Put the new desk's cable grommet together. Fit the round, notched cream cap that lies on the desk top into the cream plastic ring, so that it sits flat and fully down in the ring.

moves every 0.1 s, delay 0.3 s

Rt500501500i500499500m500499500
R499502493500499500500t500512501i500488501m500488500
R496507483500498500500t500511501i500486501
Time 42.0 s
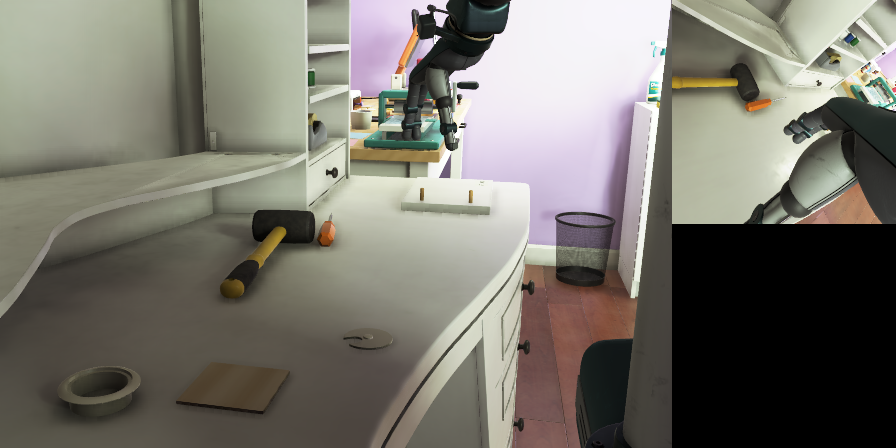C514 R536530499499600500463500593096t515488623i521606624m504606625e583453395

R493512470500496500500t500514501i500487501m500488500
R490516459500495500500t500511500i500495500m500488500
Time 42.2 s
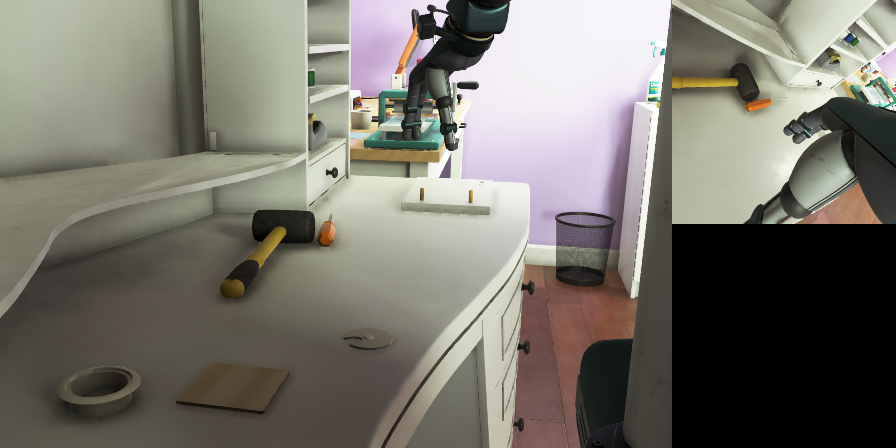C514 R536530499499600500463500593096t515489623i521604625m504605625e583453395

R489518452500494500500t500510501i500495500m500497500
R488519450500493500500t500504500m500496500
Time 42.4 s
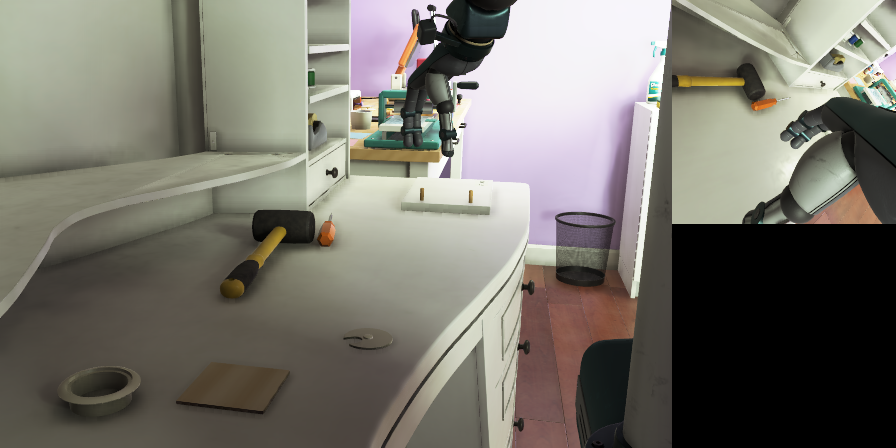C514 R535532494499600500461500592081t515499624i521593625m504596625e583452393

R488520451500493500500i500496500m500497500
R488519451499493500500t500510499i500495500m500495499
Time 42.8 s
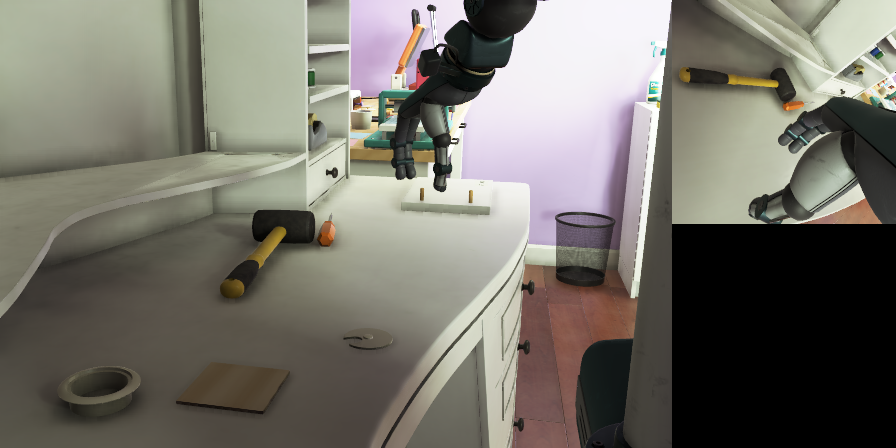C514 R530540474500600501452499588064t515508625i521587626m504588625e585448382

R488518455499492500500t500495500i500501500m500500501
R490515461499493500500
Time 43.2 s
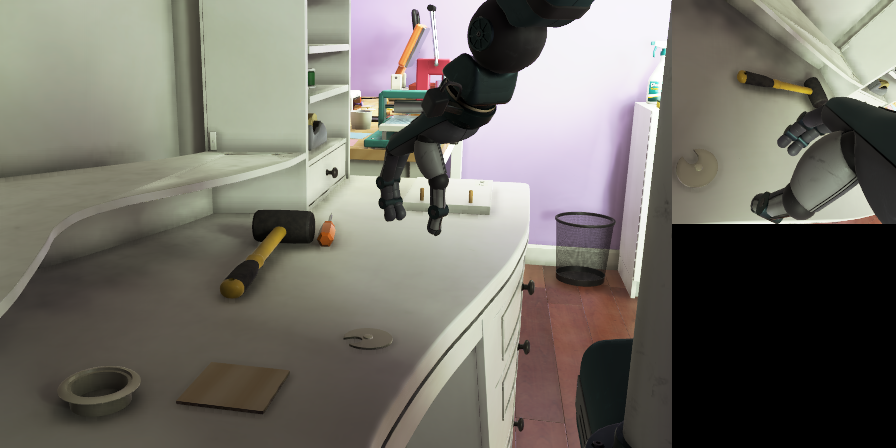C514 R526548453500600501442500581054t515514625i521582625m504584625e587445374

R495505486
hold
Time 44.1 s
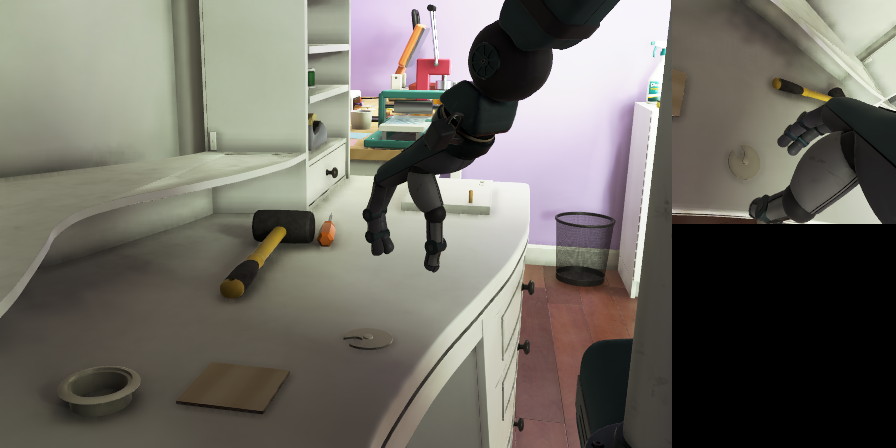C514 R523554441500600500435500576062t515508624i521585625m504586625e588444369

R482540515500499500500
R485534512
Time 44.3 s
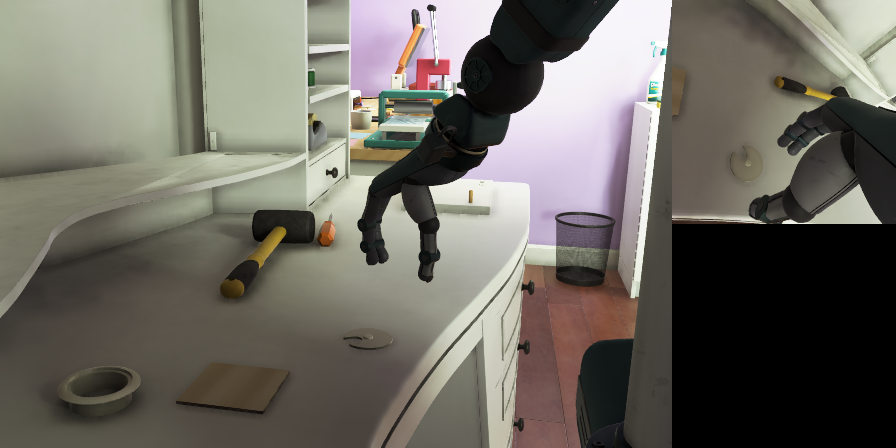C514 R521558442500600500435500576062t515508624i521585625m504586625e585445372

R490524508
R494518505
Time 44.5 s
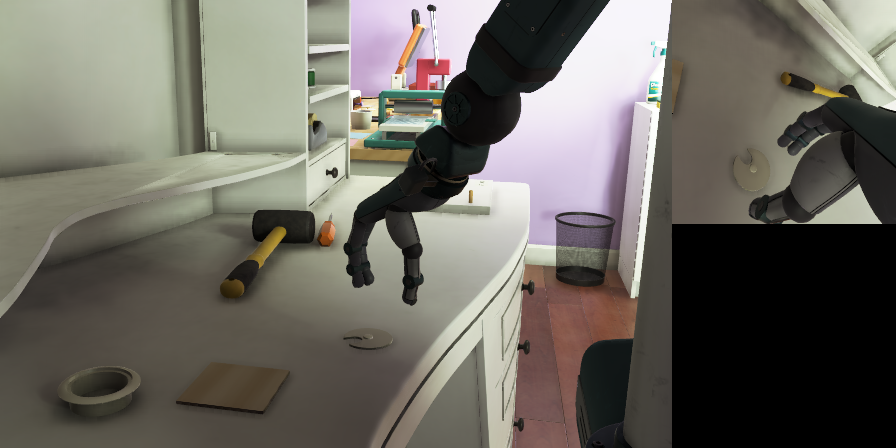C514 R517567446500600500435501576062t515508624i521585625m504586625e579448380

R498514502
R500510501
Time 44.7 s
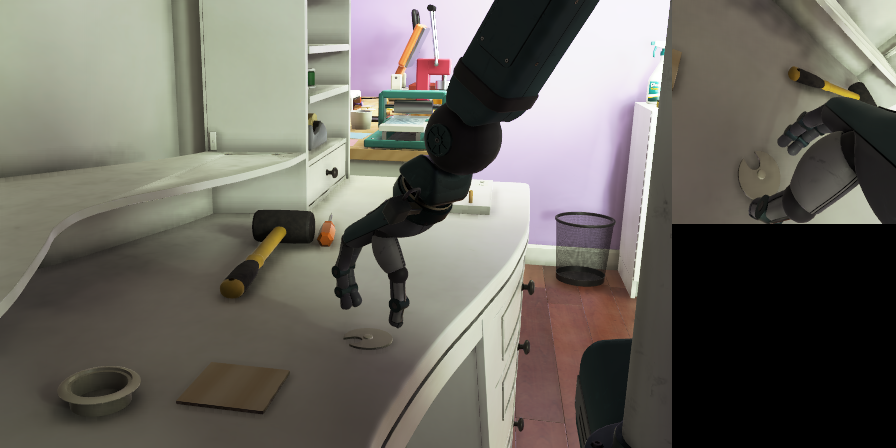C514 R514574448500600499434501575062t515508624i521585625m504586625e573452386

R500506500
R500505500
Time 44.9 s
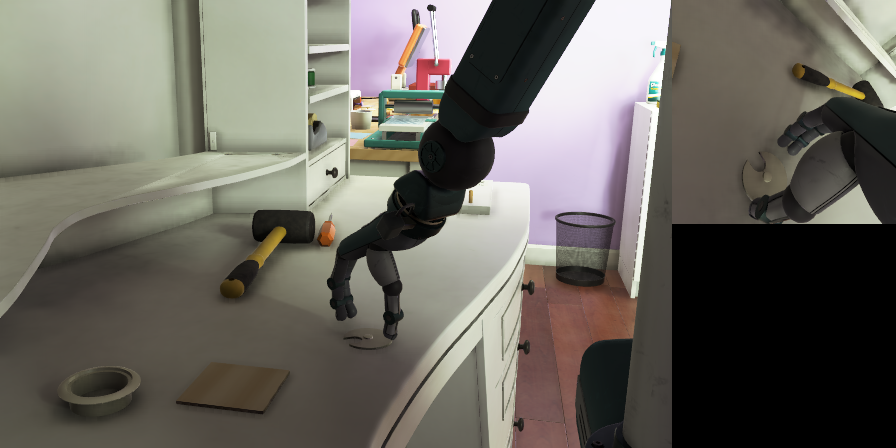C514 R513577449500600500434501575062t515508624i521585625m504586625e570454389

hold
hold
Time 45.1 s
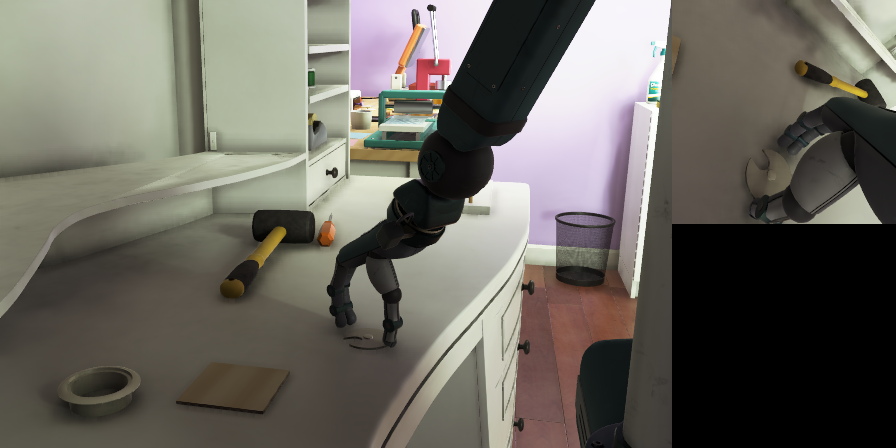C514 R513579449500600500434500575062t515508624i521585625m504586625e569455391

hold
R500501500
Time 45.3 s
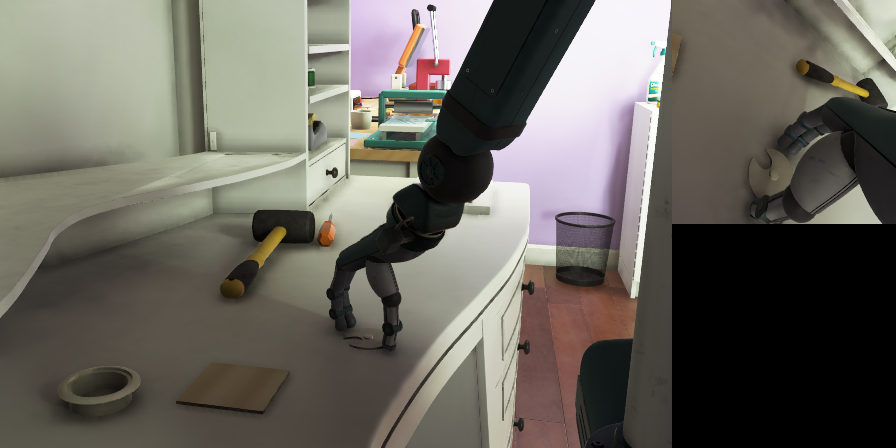C514 R512580449500600500434500575062t515508624i521585625m504585625e568456391

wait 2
Rt500505500i500495500m500495500
hold
Rt500505500i500495500
Rt500504500i500495500m500495500
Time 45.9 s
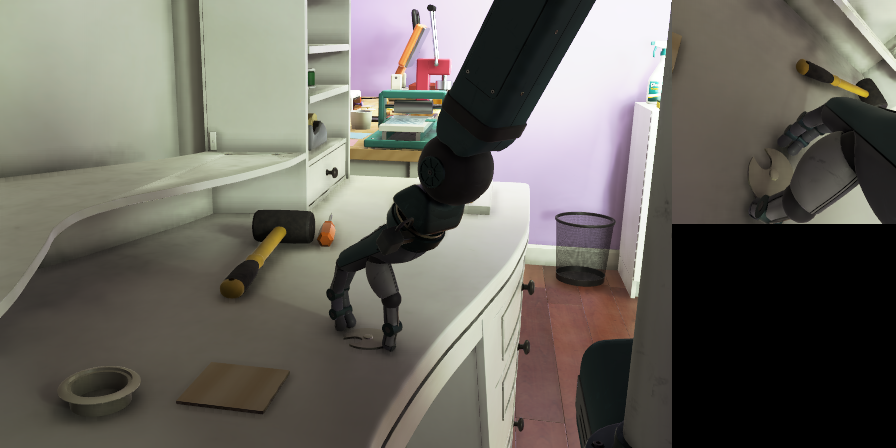C514 R513580449500600500434500575062t515508624i521585625m504585625e568456391

Rt500504500i500495500m500495500
Rt500504500i500495500m500495500
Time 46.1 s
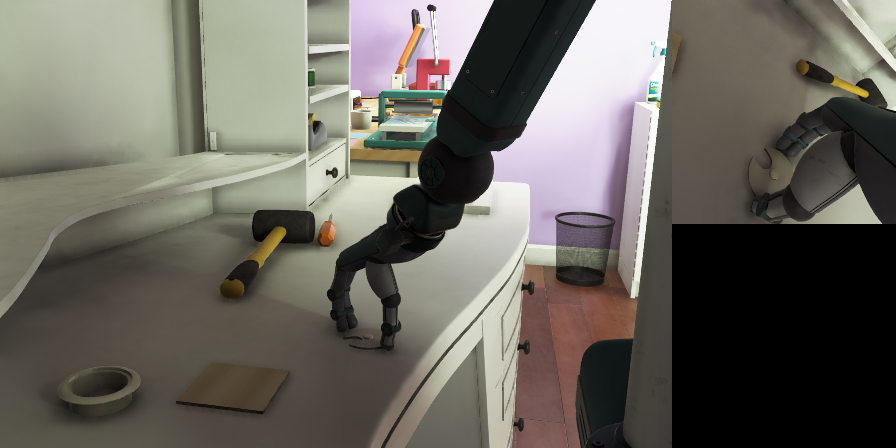C514 R513580450500600500434500575055t515511625i521581625m504582625e568456391

Rt500499500i500495500m499500500
Rt500501500i500499500m500499500
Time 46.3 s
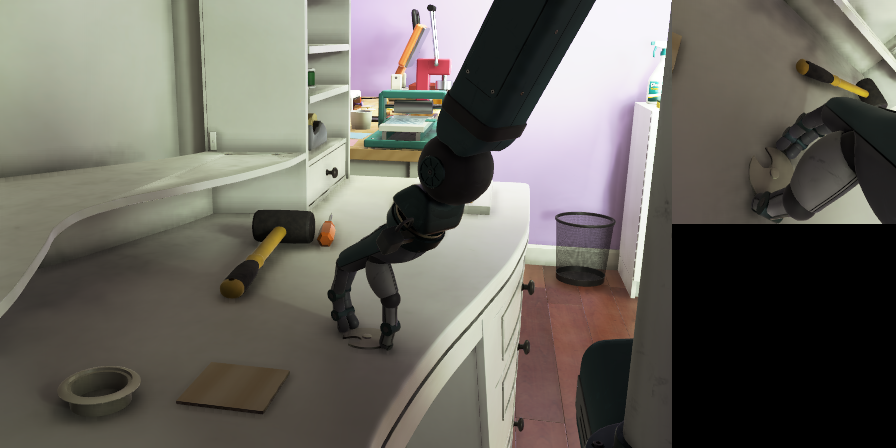C514 R513580449500600500434500575051t515513625i521579625m504579625e568456391

Rt500506499i500497499
Rt500507499m500498499
Rt500508499i500496499m500497499
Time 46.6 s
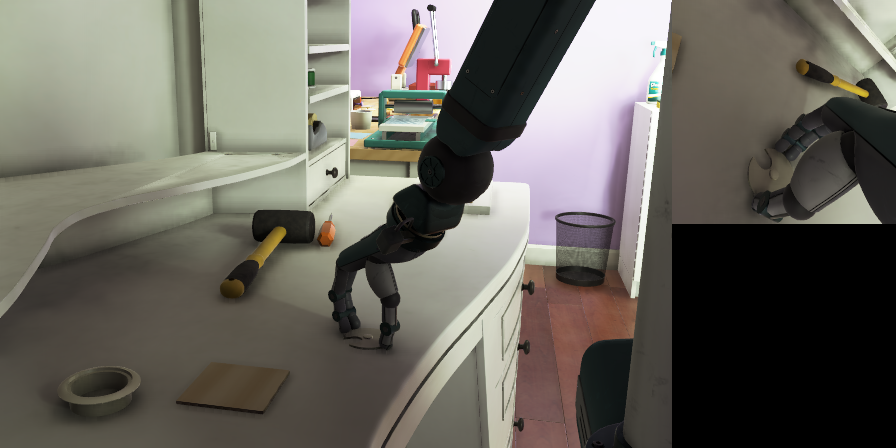C514 R512580449500600500434500575049t515513625i521577626m504578625e568456391

R500499500i500496500m500497500
R500496499t501505500m500497500
R501493499t501505500i500497500
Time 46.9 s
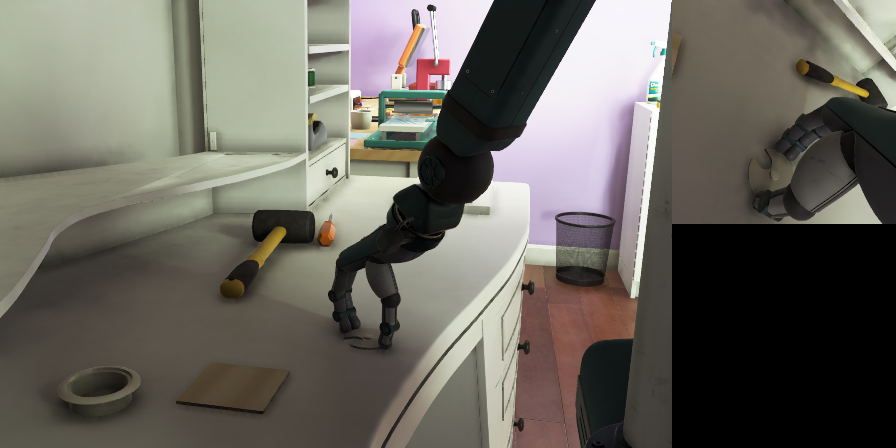C514 R513580449500600500434500575045t515516624i521575625m504577625e568456391

R502489498t501507499
R504485495t500508499i500496499m500497499
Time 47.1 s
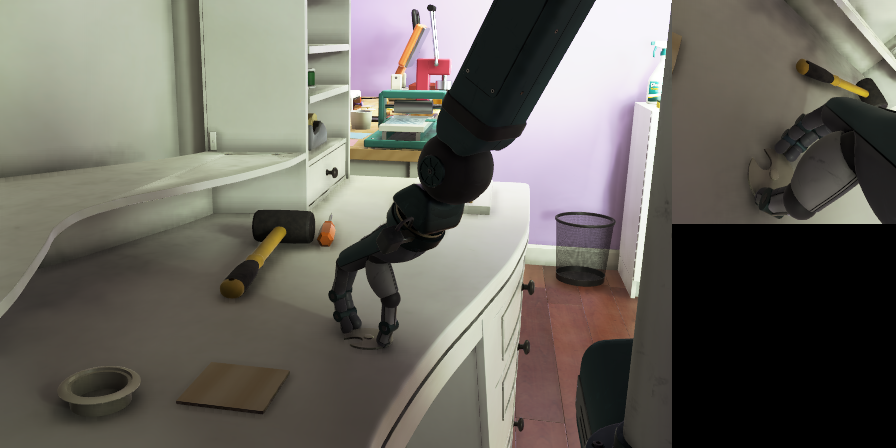C514 R513580449500600500434500575042t515518624i521574625m504576625e568456391

R507482492
R510481489
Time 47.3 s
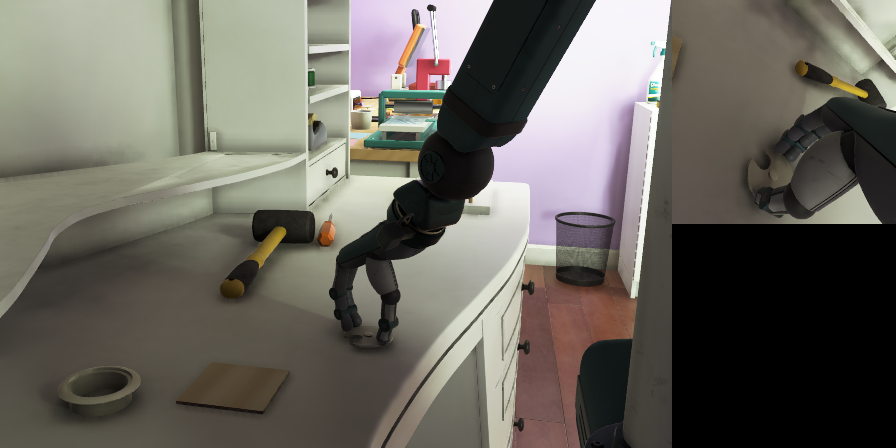C514 R513579449500600500434500575041t515518624i521573625m504576625e569455390

R508485491
R504493495
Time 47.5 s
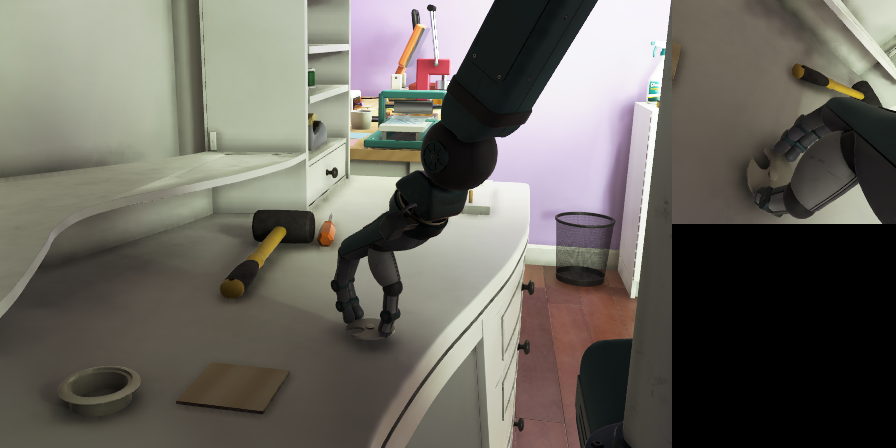C514 R513576448500600500434500575041t515518624i521573625m504576625e571453388

hold
hold
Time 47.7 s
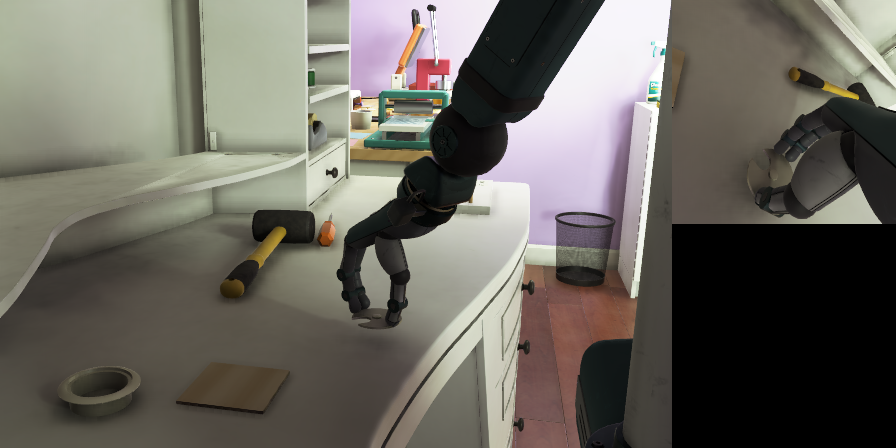C514 R516571446500600500434500575041t515518624i521573625m504576625e574451384

hold
R493494497500498500500
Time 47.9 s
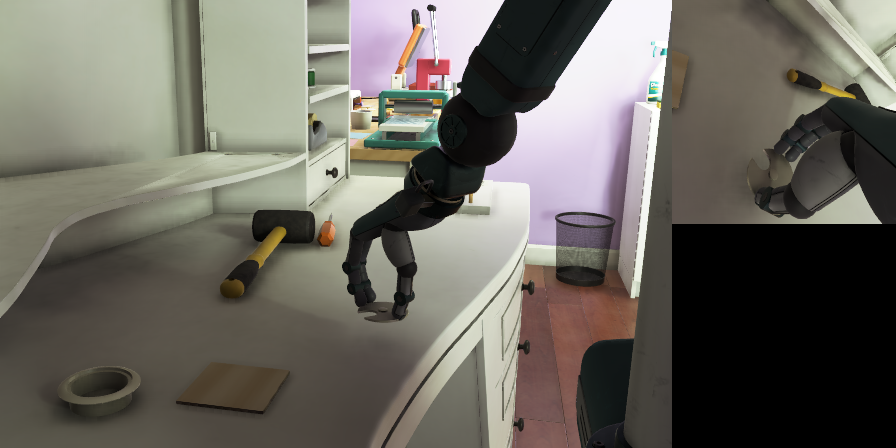C514 R517570445500600500434500575041t515518624i521573625m504576625e576450383

R485488493500496500500
R477483487500494500500
R470481483500492500500
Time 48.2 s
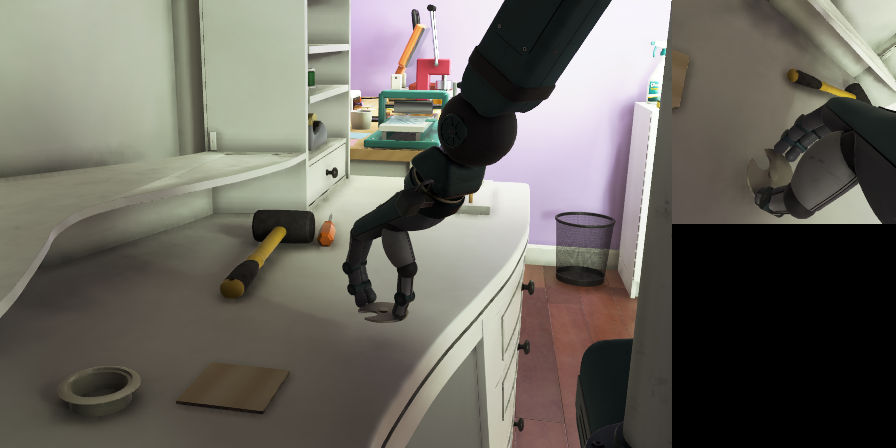C514 R517570445500600500434500575041t515518624i521573625m504576625e576450383

R462483479500491500500
R456488477500490500500
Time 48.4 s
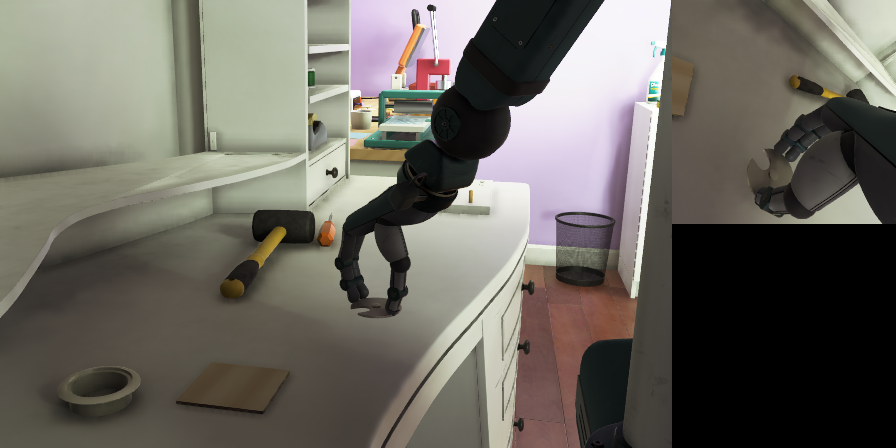C514 R514567443500600500432500573041t515518624i521573625m504576625e576449381

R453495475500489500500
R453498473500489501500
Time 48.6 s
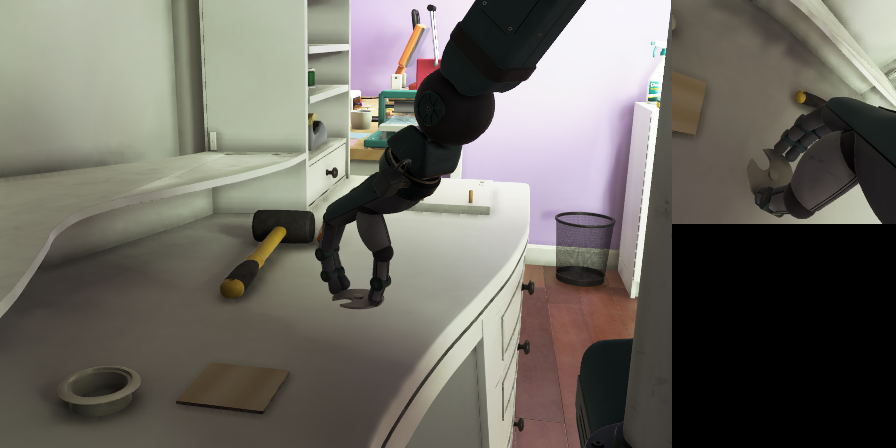C514 R507563440500600500428500569041t515518624i521573625m504576625e576449379

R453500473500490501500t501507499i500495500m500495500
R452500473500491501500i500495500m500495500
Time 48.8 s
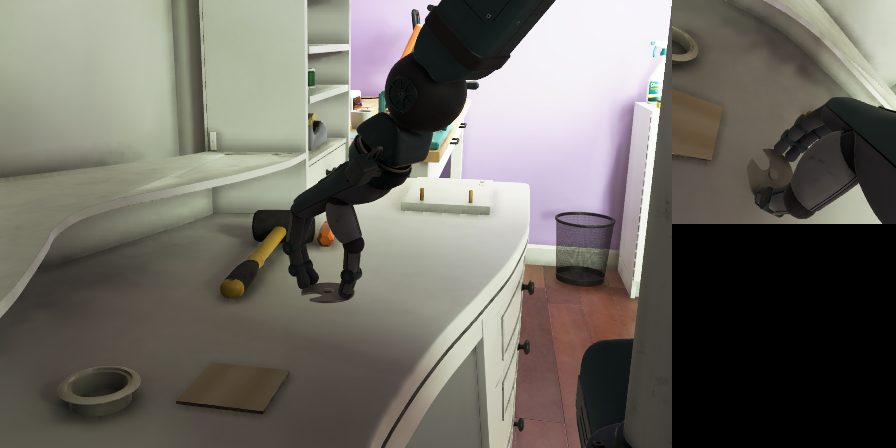C514 R498560435500600500423500564041t515518624i521573625m504576625e573449378

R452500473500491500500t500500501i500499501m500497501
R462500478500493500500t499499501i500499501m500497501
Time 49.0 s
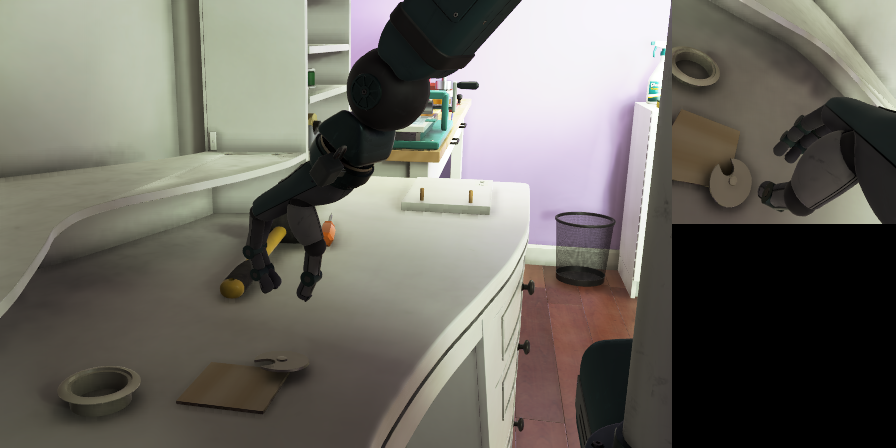C514 R488560430500600500418500557031t515525623i521570624m504573624e569450377

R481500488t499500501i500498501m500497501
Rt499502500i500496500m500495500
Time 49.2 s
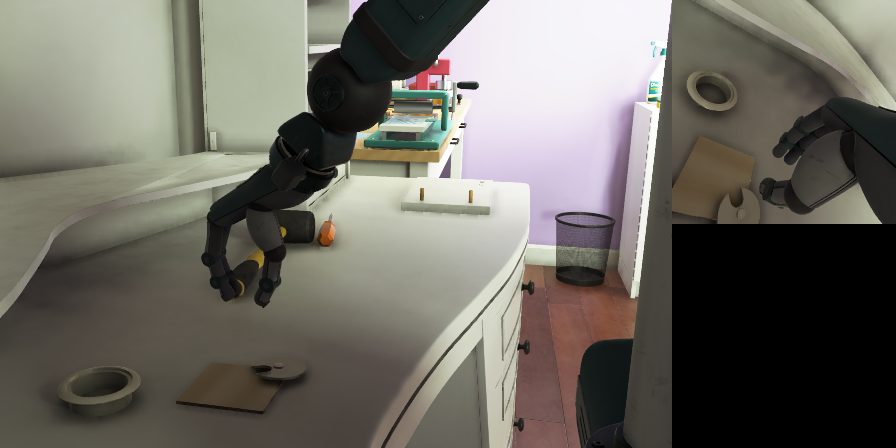C514 R478560424500600500414500551025t516528623i521567624m504570624e564452377

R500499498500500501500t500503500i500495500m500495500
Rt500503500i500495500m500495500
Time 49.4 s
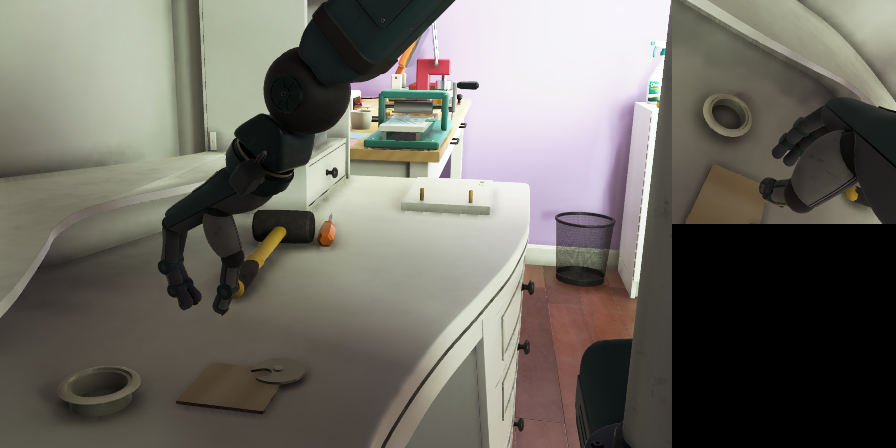C514 R470560420501600500411500546025t516527624i521567625m504569625e560455377

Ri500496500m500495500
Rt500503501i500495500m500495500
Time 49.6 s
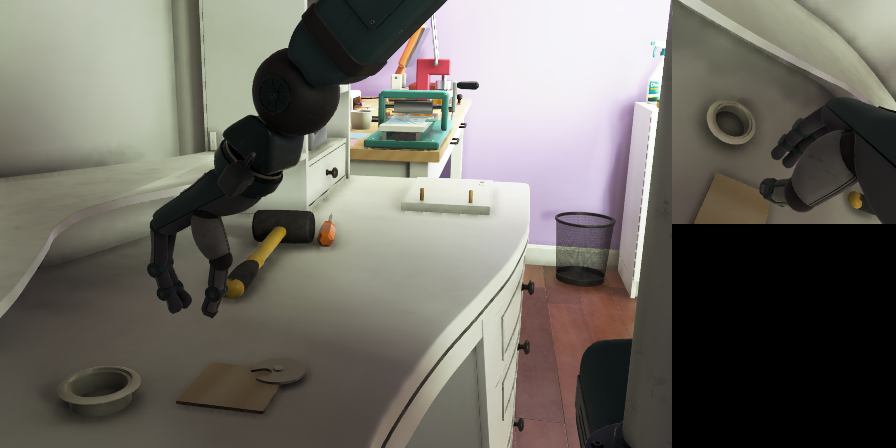C514 R469560419500600500411500545022t515528624i521564625m504566625e559455377

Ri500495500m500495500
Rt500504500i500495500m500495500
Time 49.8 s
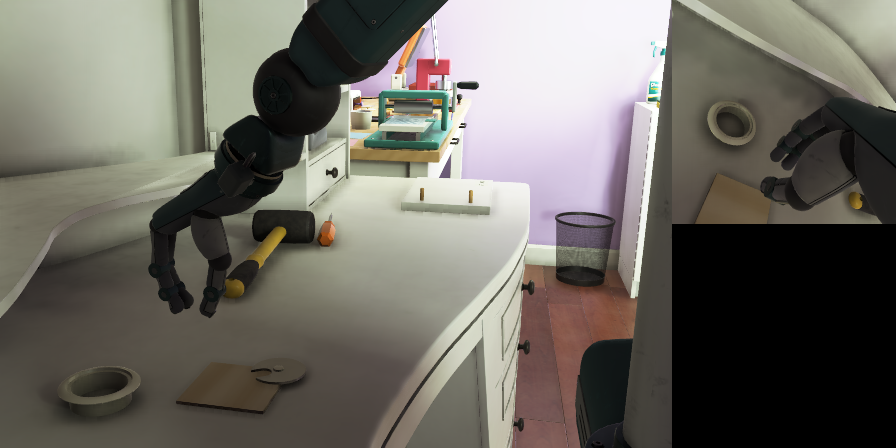C514 R468560418500600500411500545017t515530624i521561625m504563625e559455377

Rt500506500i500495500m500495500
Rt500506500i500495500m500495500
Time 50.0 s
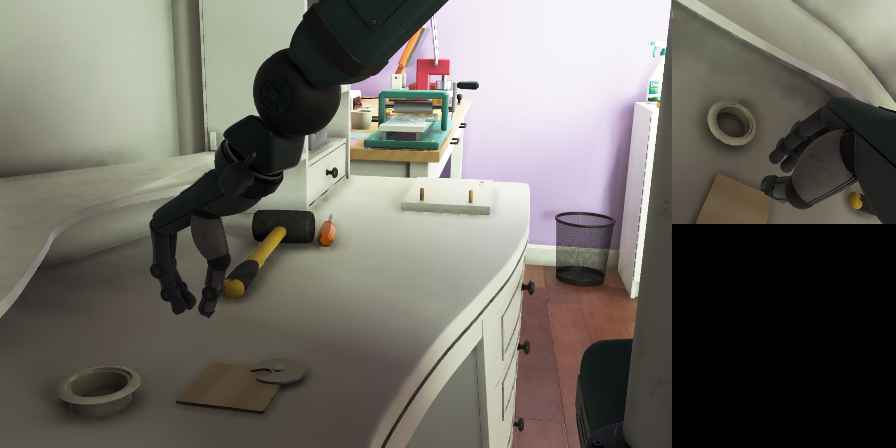C514 R468560418500600500411500545013t515531624i521559625m504560625e559455377

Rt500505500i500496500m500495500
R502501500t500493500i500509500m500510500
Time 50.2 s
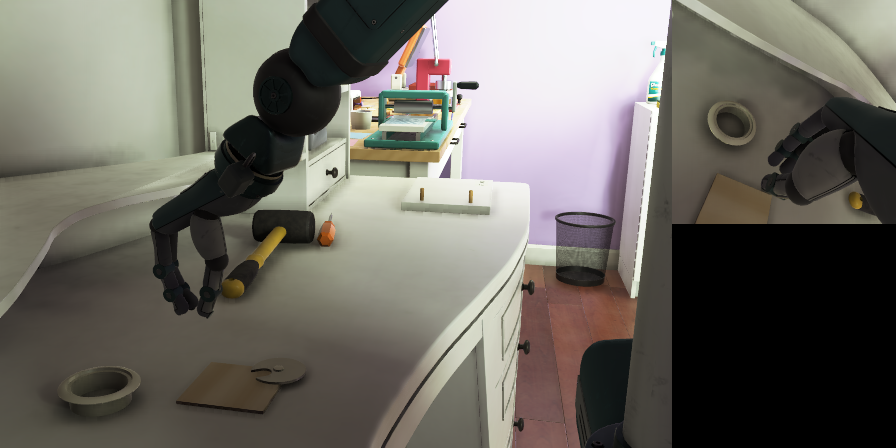C514 R468560418500600500411500545008t515533625i521556625m504557625e559455377

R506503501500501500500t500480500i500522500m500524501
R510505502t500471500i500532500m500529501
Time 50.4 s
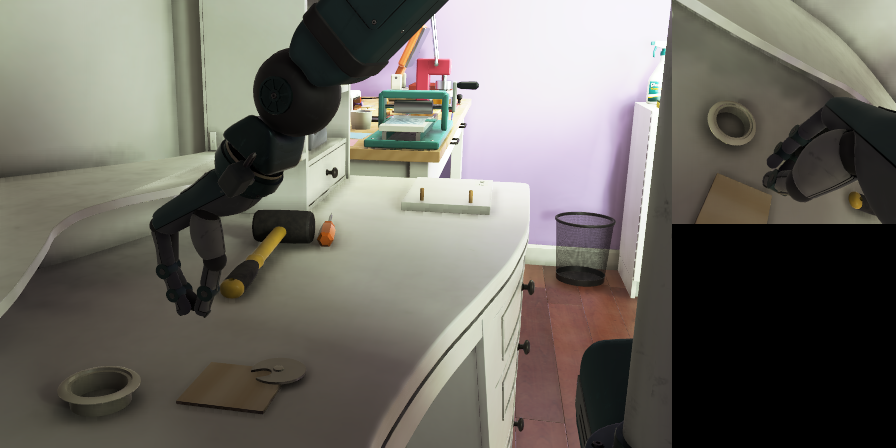C514 R468560418500600500411500545002t515537625i521553626m504554626e559455377

R514506502500502500500m500519500
R517508502500502500500m500512498
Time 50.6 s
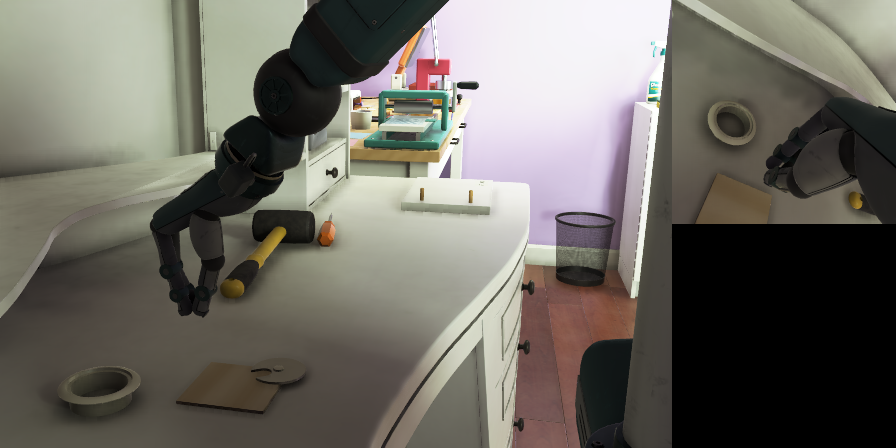C514 R469560418500600500411500545001t515537625i521553626m504554626e559455377

R518508503500502500500
R518508503500502500500m500504499
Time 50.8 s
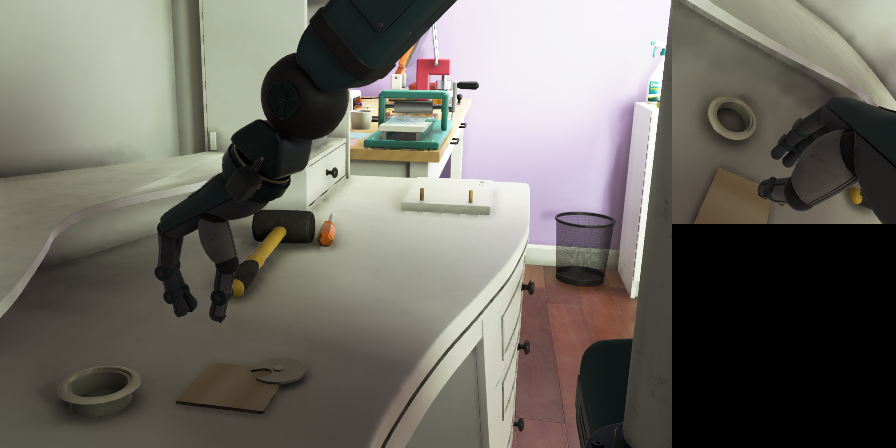C514 R471561419500600500411500546036t515521625i521572626m504573627e560454377

R517508503500502500500
R517509503500502499500
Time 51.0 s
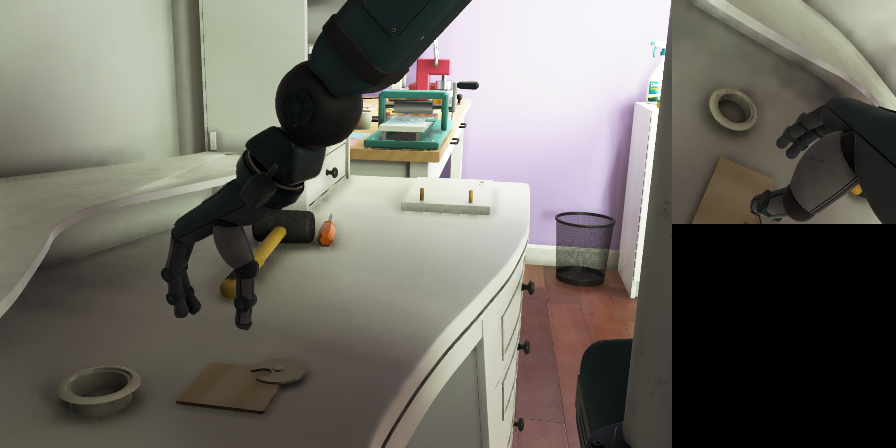C514 R474563419500600500412500548058t515510625i521584626m504582626e561454377

R518509503500502499500
R518508503500503500500
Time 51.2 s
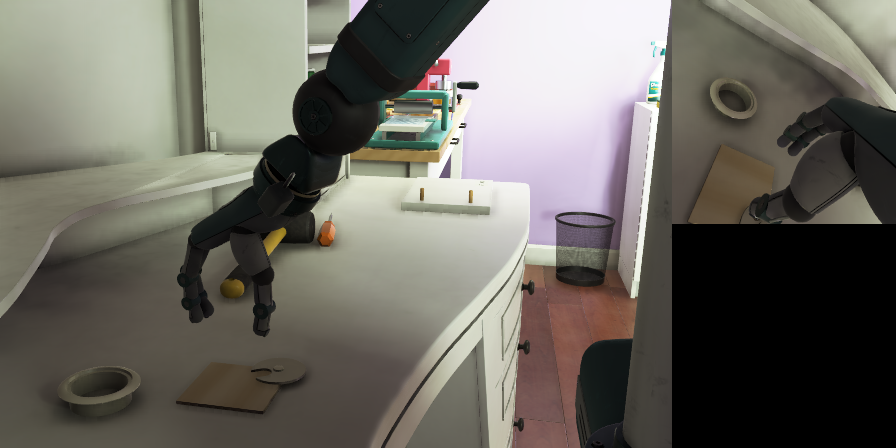C514 R478564420500600500413499549061t515508625i521584626m504585625e563453377

R517508503500503500500
R517508503500503500500
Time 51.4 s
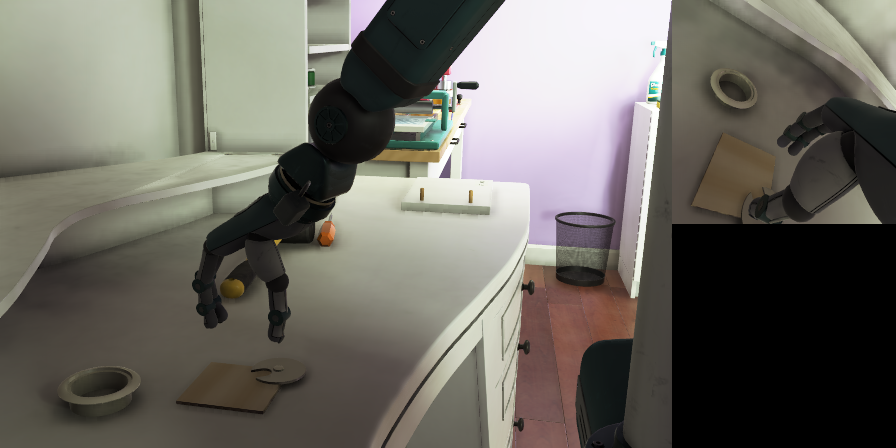C514 R482566420500600500414500550062t515508625i521585626m504585625e563453377

R518508503
R517507503500502500500
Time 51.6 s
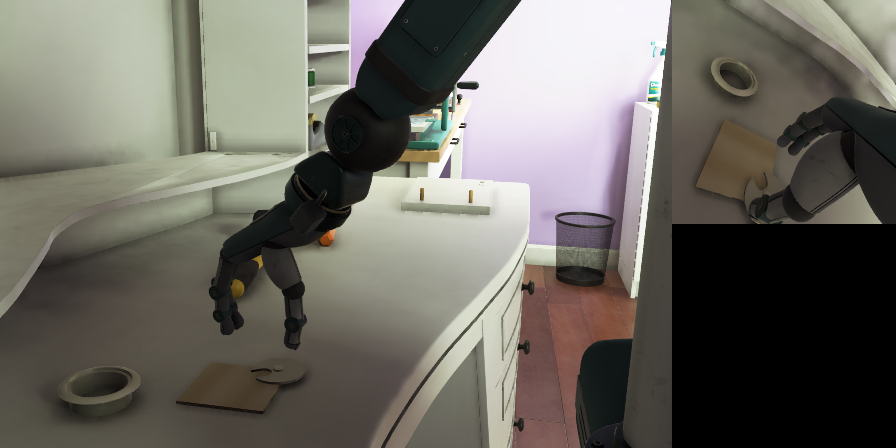C514 R486568421500600500415500552062t515508625i521585626m504585625e565452377

R514506503500502500500
R510505502500502500500
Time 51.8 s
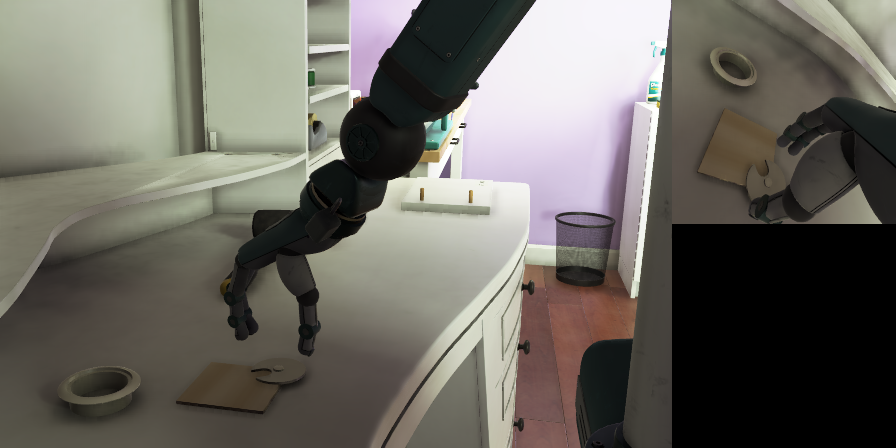C514 R489570422500600500416500554062t515508625i521585626m504585625e565452378

hold
hold
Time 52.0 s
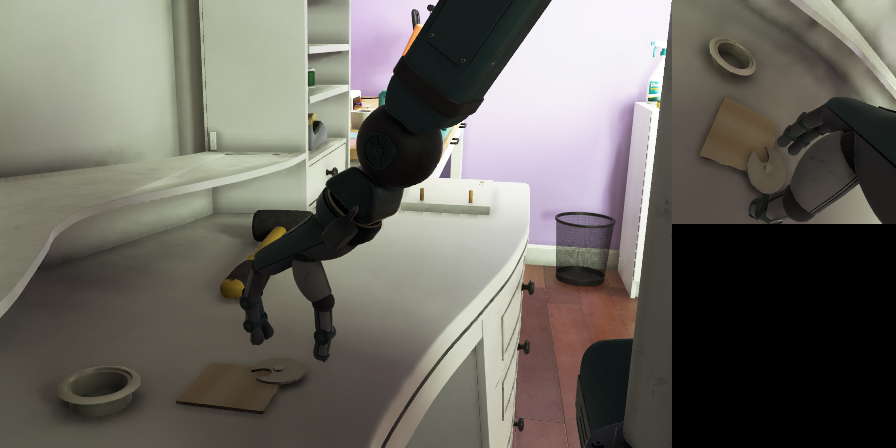C514 R493572422500600500417500555062t515508625i521585626m504585625e566452378

hold
R496502502t500501500
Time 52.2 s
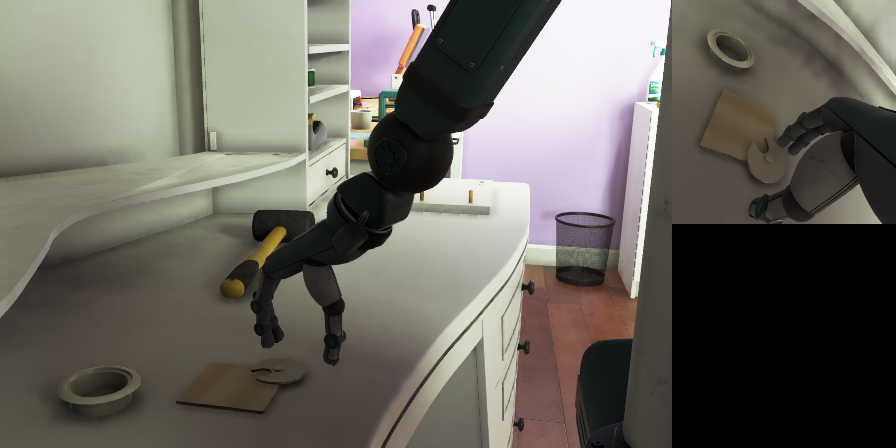C514 R495573422500600500417500556062t515508625i521585626m504586625e567452378

R491504504500499500500t500505500i500498500m500498501
R486506505t500502500i500499500
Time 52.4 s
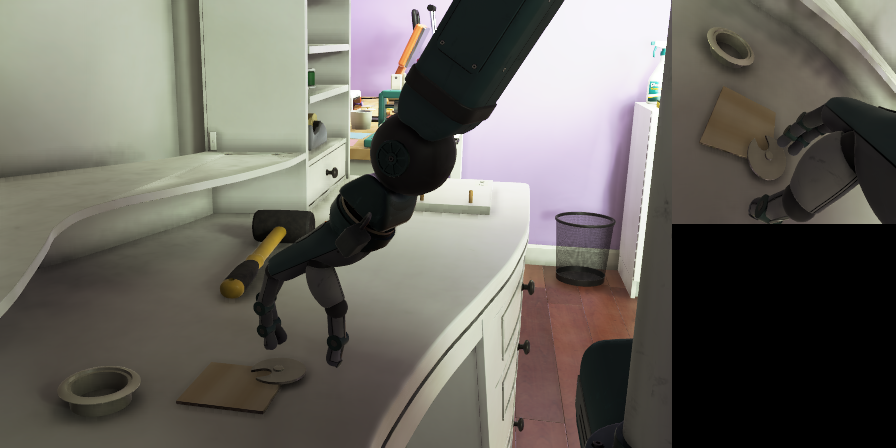C514 R495573423500600500418500557062t515508625i521585626m504586625e567452378

R484507505500499500500t500503500i500498500m500499500
R488508504t500499500i500500499m500499500
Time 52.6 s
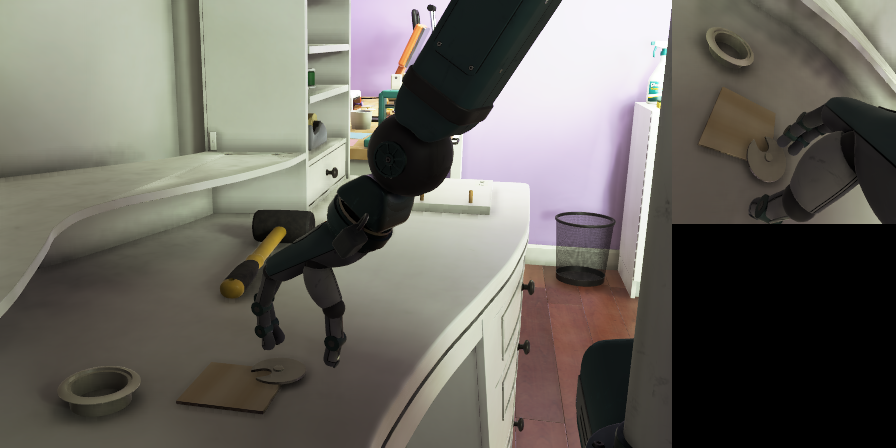C514 R494574423500600500417500556061t515509625i521585626m504585625e566452379

R493508503
R497506501
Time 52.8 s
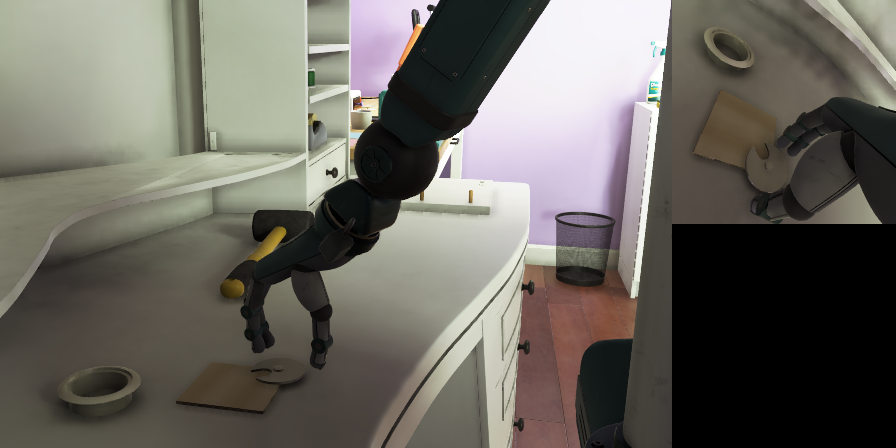C514 R491575424500600500417500556058t515511625i521583626m504584626e564453380

R499505500
R500504500
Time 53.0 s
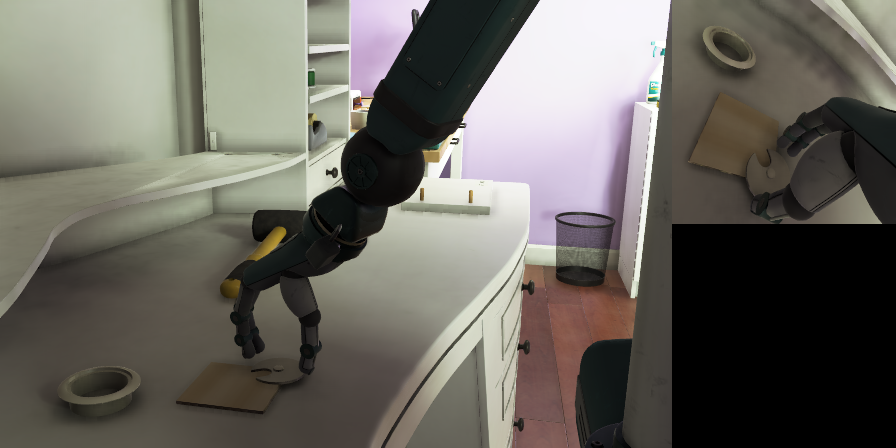C514 R488577425500600500417500555057t515511625i521583625m504584625e561455381

R500503500
hold
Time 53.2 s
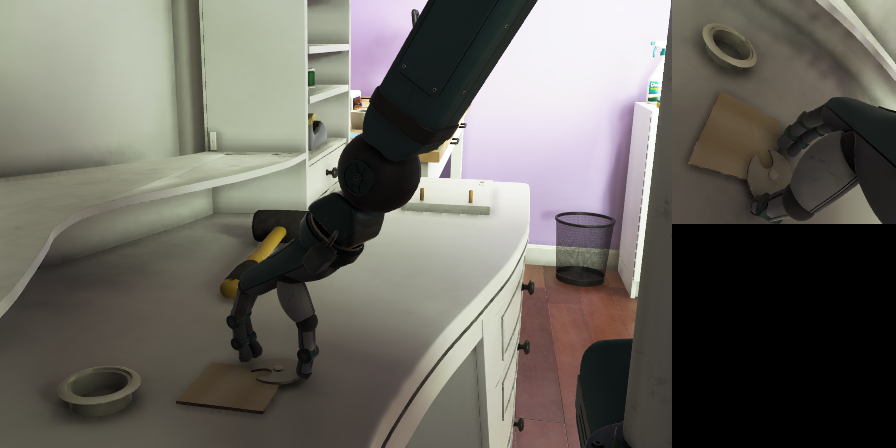C514 R488578425500600500417500555058t515510625i521583625m504583625e560456382

hold
hold
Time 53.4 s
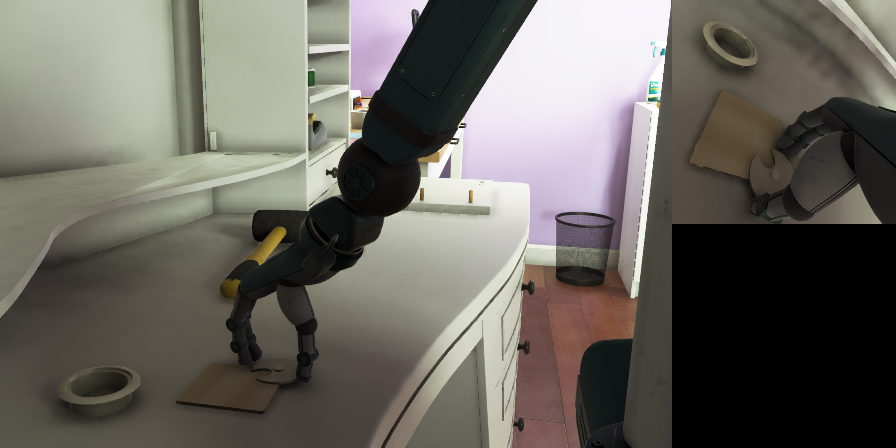C514 R488579425500600500417500555058t515510625i521583625m504583625e559457383

Rt500504500i500494501m500495500
hold
Rt500504500i500495500m500495500
Rt500504500i500495500m500495500
